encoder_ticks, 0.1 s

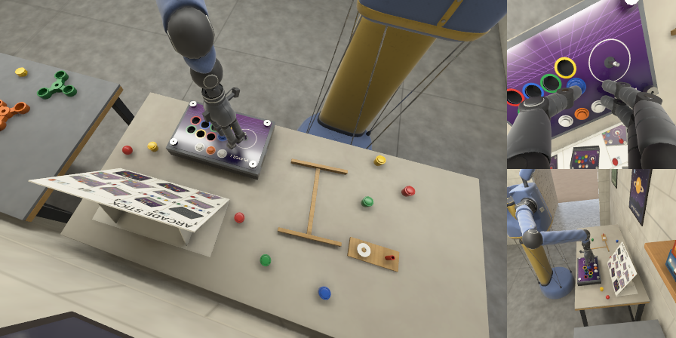R joints 97 66 -118 113 -64 -4 67, 632 -437 94, 3 9 -100, 38 92 9, 35, tips 0 -29 177, 15 28 178, -15 28 178. Torso joints 814. Base. Camera 971 -183 765, -36 -17 -92, -40 92 -1
3151,2798,701,3338,1322,2001,2816,35,0,-29,177,15,28,178,-15,28,178,814,0,0,2048

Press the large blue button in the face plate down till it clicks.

3142,2812,704,3334,1346,2010,2797,35,0,-29,177,15,27,178,-15,27,178,814,0,0,2048
